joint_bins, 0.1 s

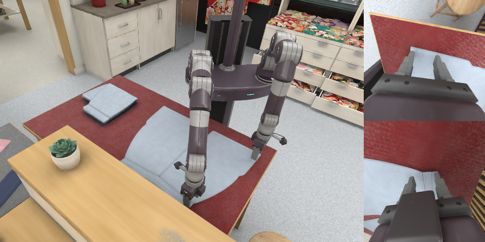R joints 12 72 7 52 0 48 -57, 591 -300 35, 0 0 -100, 70 -71 0, 49. L joints -21 39 31 100 0 11 -114, 381 63 33, -1 0 -100, 70 -72 -1, 49. Torso joints 747. Base. Camera 1108 -462 907, -75 15 -65, 15 99 5

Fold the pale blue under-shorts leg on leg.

128 129 128 127 128 128 128 134 128 130 128 127 128 127 128 133 128 128 128 128
